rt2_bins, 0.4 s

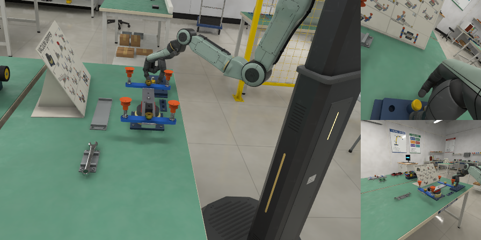R 575 253 858, 4 3 -100, 84 54 5, 20, tips 19 29 149, 20 84 150, 8 52 90, -14 48 80. Base. Camera -626 1004 1432, 69 -54 -48, -56 -82 11

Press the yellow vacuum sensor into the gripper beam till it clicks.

0 128 128 120 128 128 128 210 128 128 128 128 128 128 128 128 128 128 128 128 128 128 128
